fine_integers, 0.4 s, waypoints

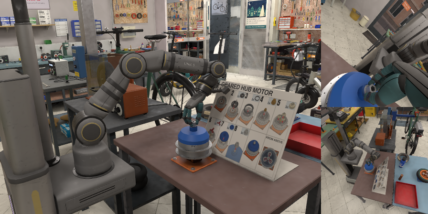R 402 -166 162, -1 0 -100, -99 15 1, 13, tips 11 25 105, 17 52 106, 3 50 104. Base. Camera -260 -860 520, 57 77 -29, 80 -60 -4
40176,-16587,16218,20507,-23790,-111,1281,1137,2547,10481,1732,5215,10580,329,4960,10362,0,0,0

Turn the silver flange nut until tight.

40136,-16643,16348,27167,-15756,-119,3198,1233,1730,10402,1732,6114,10495,331,6375,10520,-2,11,6
